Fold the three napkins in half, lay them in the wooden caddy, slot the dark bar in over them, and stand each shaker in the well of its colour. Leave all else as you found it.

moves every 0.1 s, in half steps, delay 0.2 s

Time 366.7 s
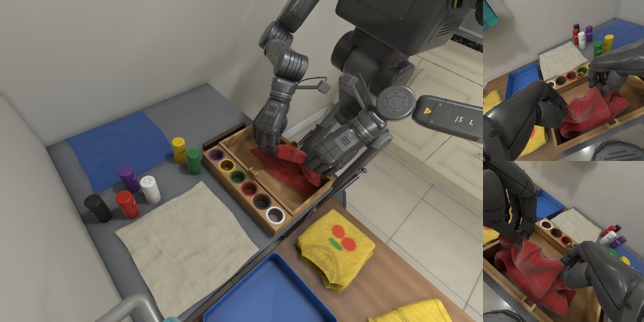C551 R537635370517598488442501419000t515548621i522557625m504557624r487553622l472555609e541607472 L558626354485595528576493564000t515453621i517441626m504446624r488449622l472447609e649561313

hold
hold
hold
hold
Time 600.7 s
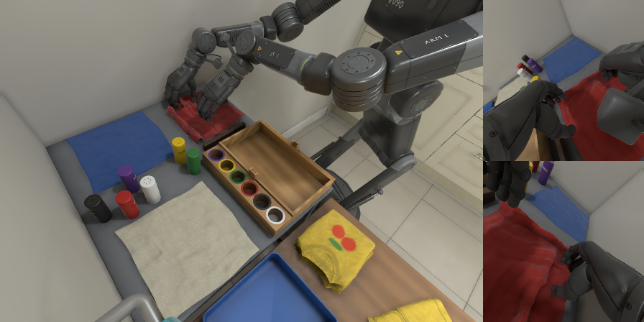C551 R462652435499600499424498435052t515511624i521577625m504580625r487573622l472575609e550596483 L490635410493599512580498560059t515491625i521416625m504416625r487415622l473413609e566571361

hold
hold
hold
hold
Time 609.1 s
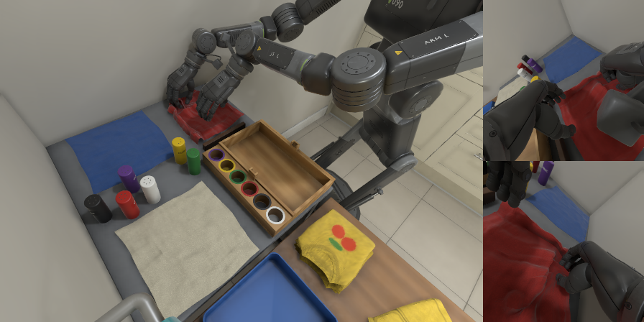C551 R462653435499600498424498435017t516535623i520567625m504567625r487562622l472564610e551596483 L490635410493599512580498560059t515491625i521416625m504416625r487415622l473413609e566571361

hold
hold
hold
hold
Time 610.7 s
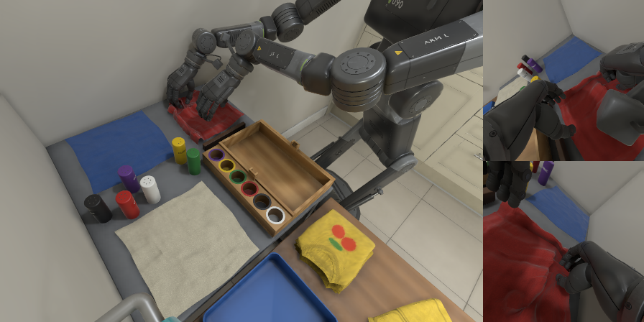C551 R462653435499600498424498435017t516534623i520567625m504567625r487562622l472564610e551596483 L490635410493599512580498560059t515491625i521416625m504416625r487415622l473413609e566571361

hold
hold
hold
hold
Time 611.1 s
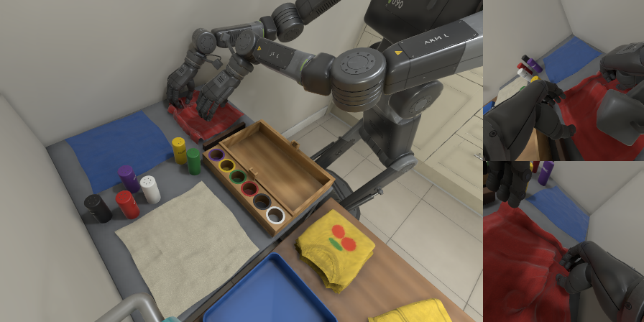C551 R462653435499600498424498435017t516534623i520567625m504567625r487562622l472564610e551596483 L490635410493599512580498560059t515491625i521416625m504416625r487415622l473413609e566571361

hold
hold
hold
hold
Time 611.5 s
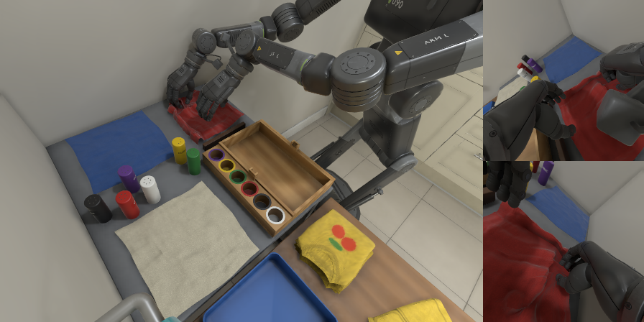C551 R462653435499600498424498435017t516534623i520567625m504567625r487562622l472564610e551596483 L490635410493599512580498560059t515491625i521416625m504416625r487415622l473413609e566571361

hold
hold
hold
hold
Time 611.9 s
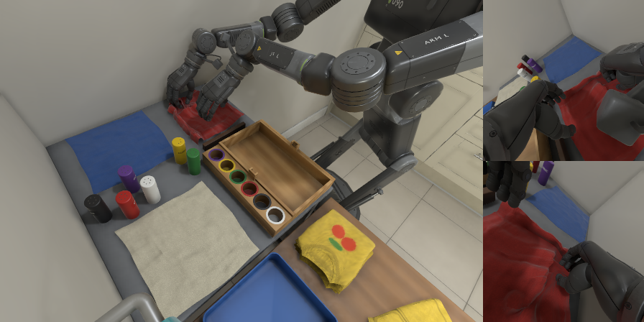C551 R462653435499600498424498435017t516534623i520567625m504567625r487562622l472564610e551596483 L490635410493599512580498560059t515491625i521416625m504416625r487415622l473413609e566571361

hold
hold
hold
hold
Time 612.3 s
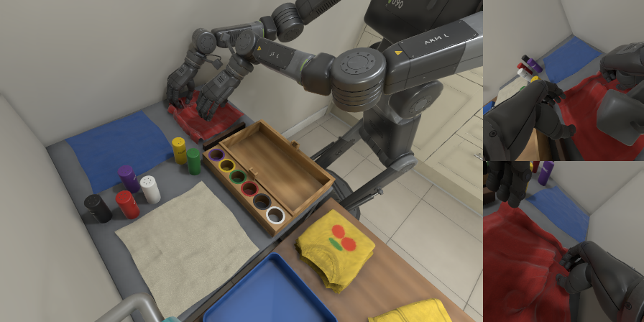C551 R462653435499600498424498435017t516534623i520567625m504567625r487562622l472564610e551596483 L490635410493599512580498560059t515491625i521416625m504416625r487415622l473413609e566571361

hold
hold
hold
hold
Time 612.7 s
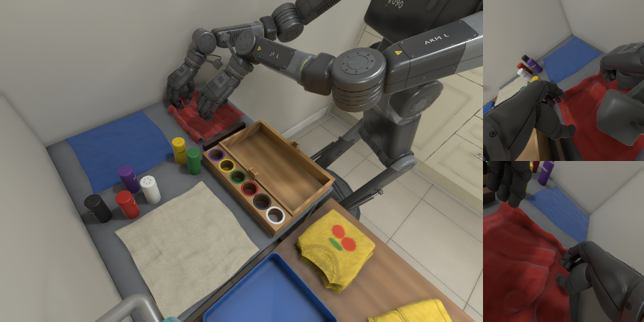C551 R462653435499600498424498435017t516534623i520567625m504567625r487562622l472564610e551596483 L490635410493599512580498560059t515491625i521416625m504416625r487415622l473413609e566571361

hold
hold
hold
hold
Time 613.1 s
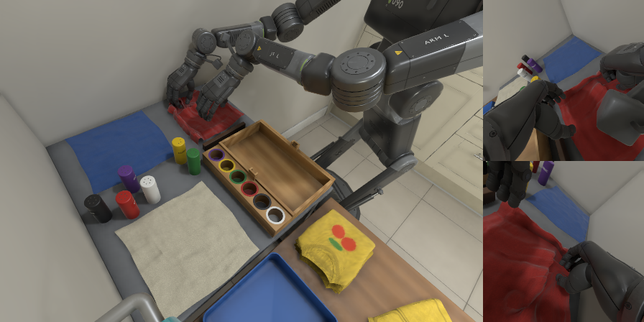C551 R462653435499600498424498435017t516534623i520567625m504567625r487562622l472564610e551596483 L490635410493599512580498560059t515491625i521416625m504416625r487415622l473413609e566571361

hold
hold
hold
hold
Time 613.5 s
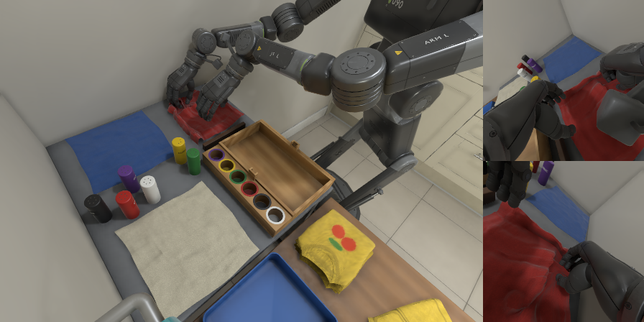C551 R462653435499600498424498435017t516534623i520567625m504567625r487562622l472564610e551596483 L490635410493599512580498560059t515491625i521416625m504416625r487415622l473413609e566571361

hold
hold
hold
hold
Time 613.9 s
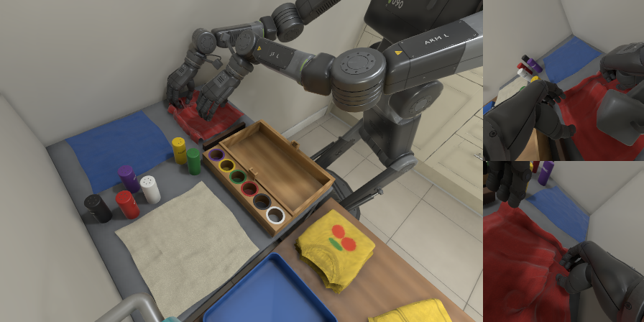C551 R462653435499600498424498435017t516534623i520567625m504567625r487562622l472564610e551596483 L490635410493599512580498560059t515491625i521416625m504416625r487415622l473413609e566571361

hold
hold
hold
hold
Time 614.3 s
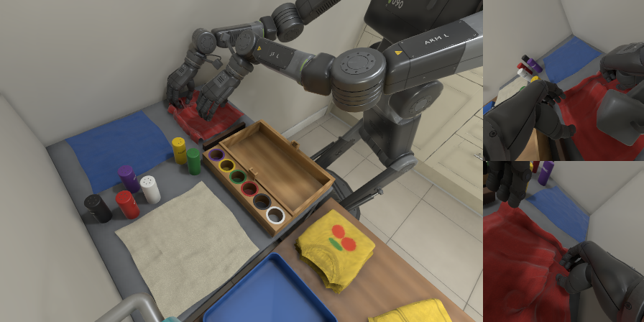C551 R462653435499600498424498435017t516534623i520567625m504567625r487562622l472564610e551596483 L490635410493599512580498560059t515491625i521416625m504416625r487415622l473413609e566571361

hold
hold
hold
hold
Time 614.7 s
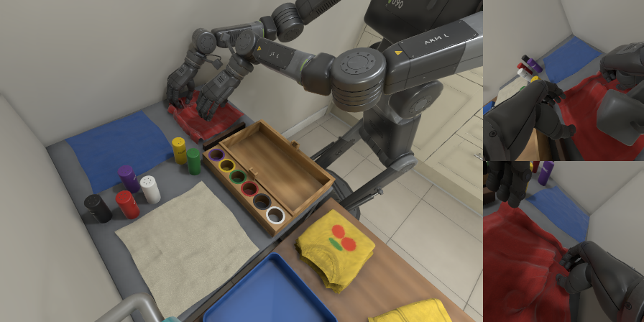C551 R462653435499600498424498435017t516534623i520567625m504567625r487562622l472564610e551596483 L490635410493599512580498560059t515491625i521416625m504416625r487415622l473413609e566571361

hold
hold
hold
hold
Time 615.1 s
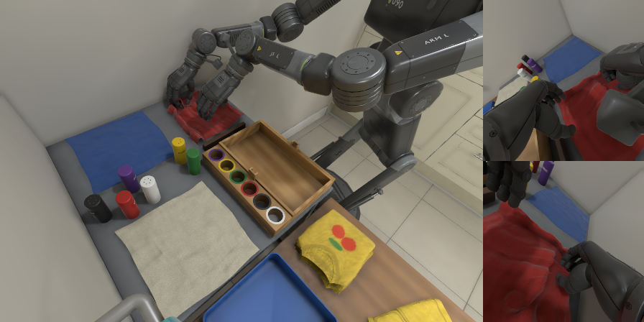C551 R462653435499600498424498435017t516534623i520567625m504567625r487562622l472564610e551596483 L490635410493599512580498560059t515491625i521416625m504416625r487415622l473413609e566571361

Rt499495501
Rt499494501i501499500m500498500r500504500l500504500
R506504502500500500500t499493502
Rt499496501r500501500l500500499
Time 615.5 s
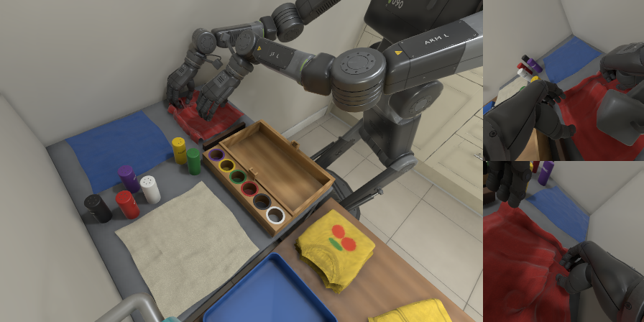C551 R462653435499600498424498435018t516534623i520566625m504567625r487562622l472564610e551596483 L490635410493599512580498560059t515491625i521416625m504416625r487415622l473413609e566571361

Rt500501500i500499500m500499500r500497500l500497500
R506504502500500500500t501513496i499493498m500496499r500496500
R506504502499500502500t503524491i499487496m500493498l500498500
Rt503527488i499485495m500491497
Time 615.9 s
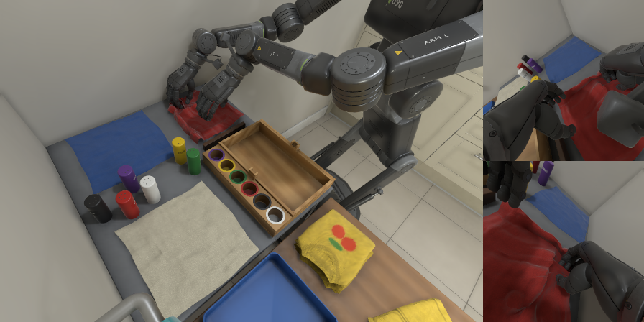C551 R462653435498600498424497435016t515534623i521565625m504566625r487563622l472565609e551596483 L490635410493599512580498560059t515491625i521416625m504416625r487415622l473413609e566571361

Rm500492497r500498500l500498500
Rt503516492i500488496r500498500l500498500
Rt503517492i500487496r500498500l500497500
Ri499486495m501495498
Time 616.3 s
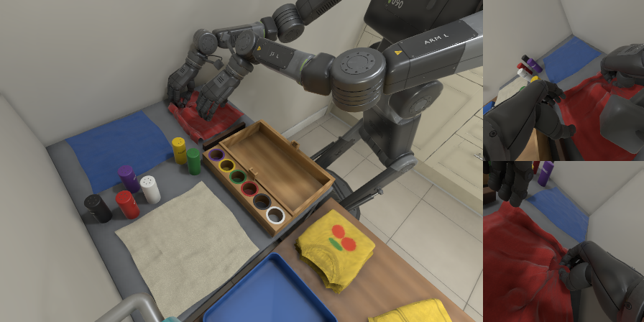C551 R462653435497600497424496435000t516547619i521560624m504560623r488560621l472563609e552597483 L490635410493599512580498560059t515491625i521416625m504416625r487415622l473413609e566571361

R503500499t503517491i499485495m501494498r500498500l501498500
Rt503517491
R503500499l500499500
Ri499484494m500494498l500499500
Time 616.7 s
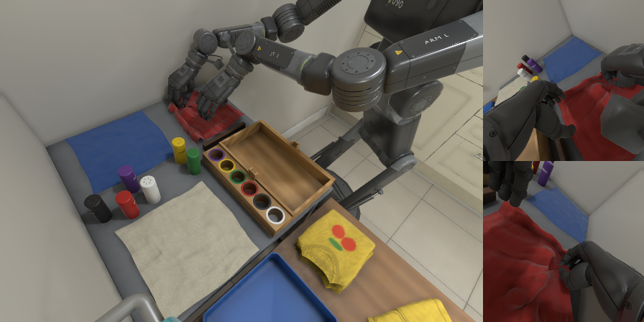C551 R462653435497600497424496435000t516548619i521560624m504559623r488557621l472560609e552597483 L490635410493599512580498560059t515491625i521416625m504416625r487415622l473413609e566571361

Rt503518490r500500501l500499500
Rl500499500
Rm500494498r500499500l500499500
hold
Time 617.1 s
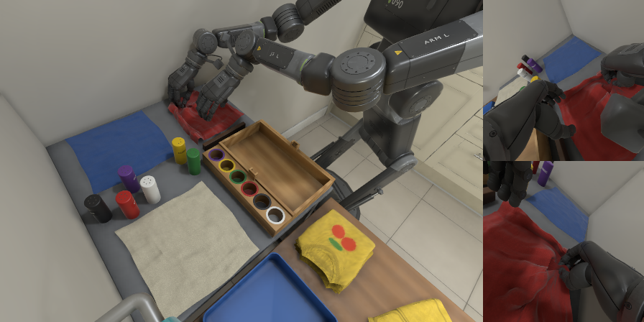C551 R462653435498600497424496435000t516548619i522560624m504559624r488556621l472559609e551597483 L490635410493599512580498560059t515491625i521416625m504416625r487415622l473413609e566571361

Rt503518491
Ri498484494m500493497
Rl500499500
Rt503519490i498483494
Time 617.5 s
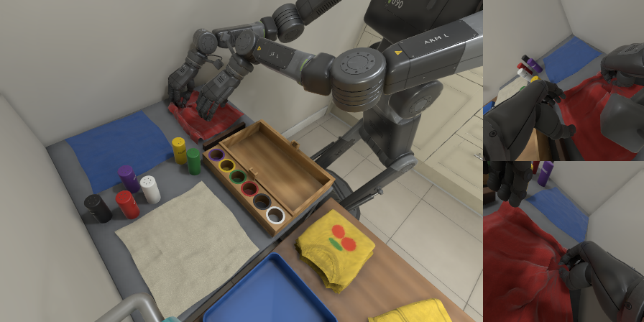C551 R462653435497600497424496435000t515549619i522560625m504558624r488555621l472558609e551597483 L490635410493599512580498560059t515491625i521416625m504416625r487415622l473413609e566571361

Rr500499501
hold
Ri498483493l500499500
hold
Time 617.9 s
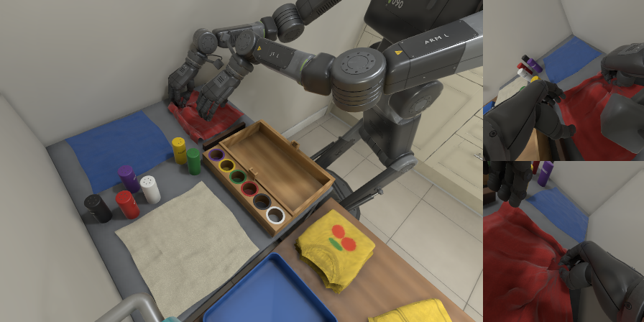C551 R462653435497600497424496435000t515549620i522559625m503558624r488555622l472557609e551597483 L490635410493599512580498560059t515491625i521416625m504416625r487415622l473413609e566571361

hold
hold
hold
hold
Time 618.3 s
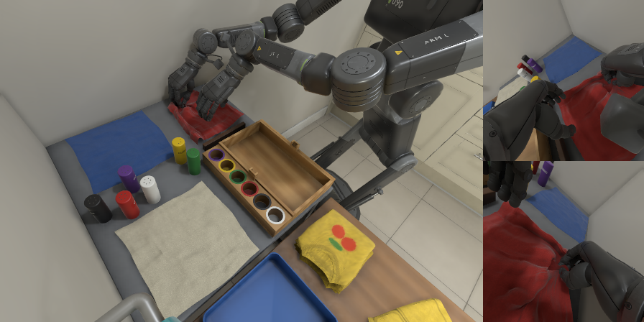C551 R462653435497600497424496435000t515549620i522559625m503558624r488554622l472556609e551597483 L490635410493599512580498560059t515491625i521416625m504416625r487415622l473413609e566571361

hold
hold
hold
hold
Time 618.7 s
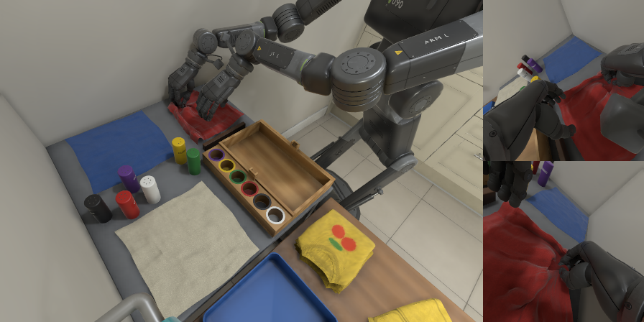C551 R462653435497600497424496435000t515549620i522559625m503558624r488554622l472556609e551597483 L490635410493599512580498560059t515491625i521416625m504416625r487415622l473413609e566571361

hold
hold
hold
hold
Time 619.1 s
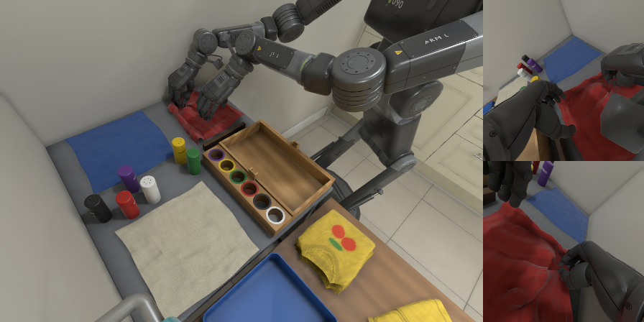C551 R462653435497600497424496435000t515549620i522559625m503558624r488554622l472556609e551597483 L490635410493599512580498560059t515491625i521416625m504416625r487415622l473413609e566571361

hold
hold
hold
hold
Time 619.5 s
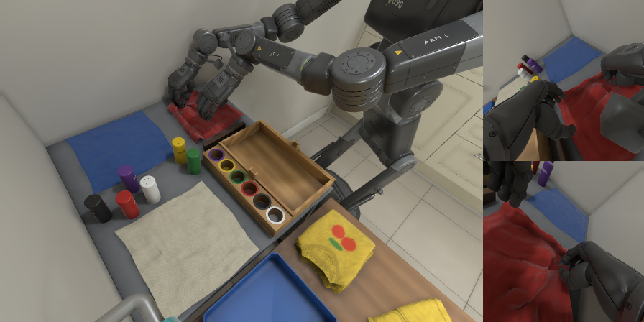C551 R462653435497600497424496435000t515549620i522559625m503558624r488554622l472556609e551597483 L490635410493599512580498560059t515491625i521416625m504416625r487415622l473413609e566571361

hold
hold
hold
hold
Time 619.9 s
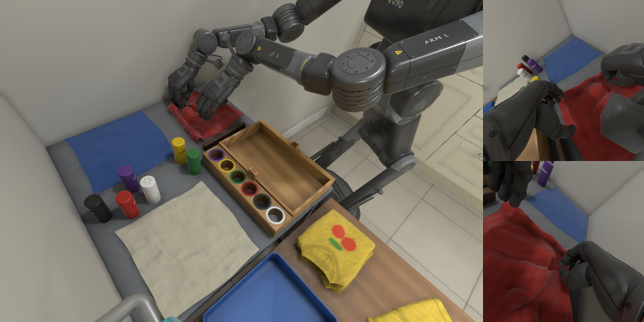C551 R462653435497600497424496435000t515549620i522559625m503558624r488554622l472556609e551597483 L490635410493599512580498560059t515491625i521416625m504416625r487415622l473413609e566571361

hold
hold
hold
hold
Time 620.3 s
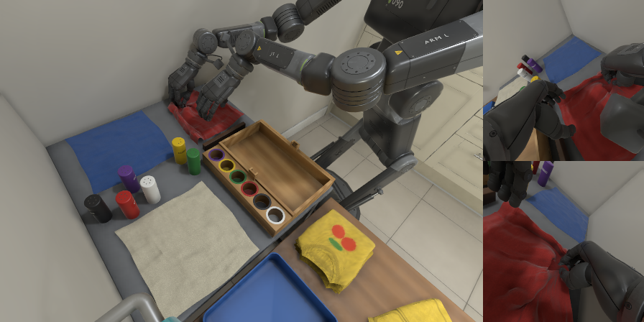C551 R462653435497600497424496435000t515549620i522559625m503558624r488554622l472556609e551597483 L490635410493599512580498560059t515491625i521416625m504416625r487415622l473413609e566571361

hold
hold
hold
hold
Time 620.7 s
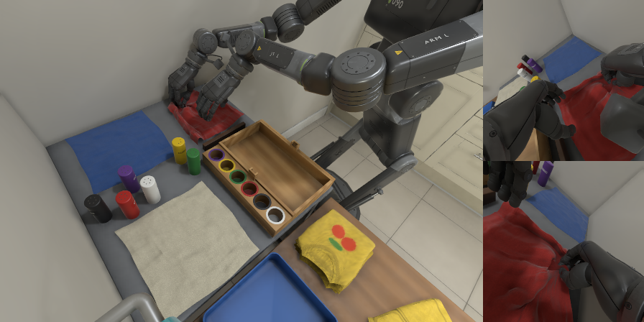C551 R462653435497600497424496435000t515549620i522559625m503558624r488554622l472556609e551597483 L490635410493599512580498560059t515491625i521416625m504416625r487415622l473413609e566571361

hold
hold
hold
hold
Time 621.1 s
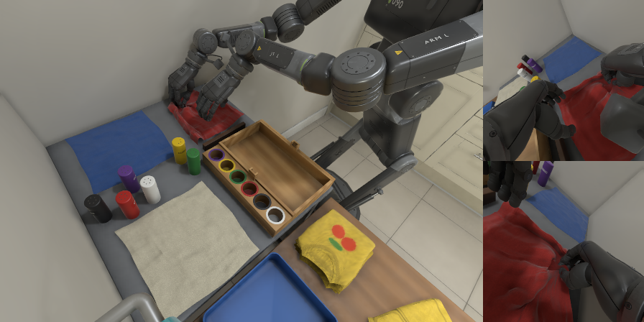C551 R462653435497600497424496435000t515549620i522559625m503558624r488554622l472556609e551597483 L490635410493599512580498560059t515491625i521416625m504416625r487415622l473413609e566571361

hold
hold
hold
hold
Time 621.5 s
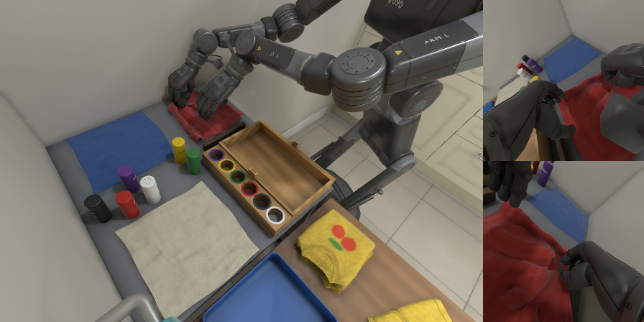C551 R462653435497600497424496435000t515549620i522559625m503558624r488554622l472556609e551597483 L490635410493599512580498560059t515491625i521416625m504416625r487415622l473413609e566571361

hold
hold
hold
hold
